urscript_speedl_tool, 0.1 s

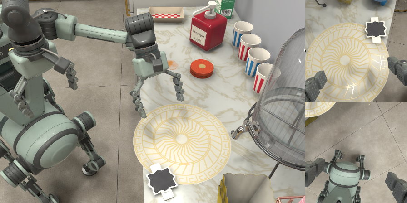R -252 477 452, 0 100 0, -66 0 -75, 116. L 29 566 506, 26 86 -43, -86 0 -52, 116. Camera 702, 0 73 69, 100 0 0

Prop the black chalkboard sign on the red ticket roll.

speedl(in_tool([0.000, -0.002, 0.000, 0.00, 0.00, 0.00]), a=5) # right
rq_move(0) # right
speedl(in_tool([0.138, 0.102, 0.144, -0.08, -0.70, 0.16]), a=5) # left
rq_move(0) # left
